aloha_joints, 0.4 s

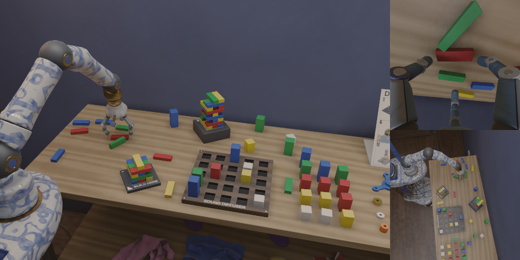R joints 14 47 4 87 7 33 -91, 638 -95 35, 24 6 -97, 28 95 13, 97, tips 0 -56 147, 48 28 146, -49 28 147. Torso joints 525. Base. Camera -642 -711 915, 82 18 -54, 22 -98 0
[0.253, 0.826, 0.062, 1.523, 0.120, 0.569, -1.585, 0.68, 0.000, -0.056, 0.147, 0.048, 0.028, 0.146, -0.049, 0.028, 0.147, 0.525, 0.000, 0.000, 0.000]

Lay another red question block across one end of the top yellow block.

[0.256, 0.860, 0.067, 1.523, 0.119, 0.534, -1.589, 0.59, 0.000, -0.051, 0.147, 0.042, 0.025, 0.146, -0.044, 0.025, 0.147, 0.525, 0.000, 0.000, 0.000]
